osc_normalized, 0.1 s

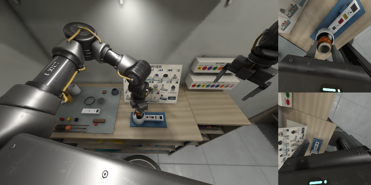R 485 -310 341, 0 0 -100, -73 -69 0, 110. L 412 81 128, 0 0 -100, -75 -66 0, 45. Base. Camera 126 17 640, 64 14 -76, 21 -98 0

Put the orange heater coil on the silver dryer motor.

[0.000, 0.000, 0.000, 0.000, 0.000, 0.000, -1.00, 0.000, 0.001, -0.012, 0.000, 0.000, 0.000, 0.26, 0.000, 0.000, 0.000]
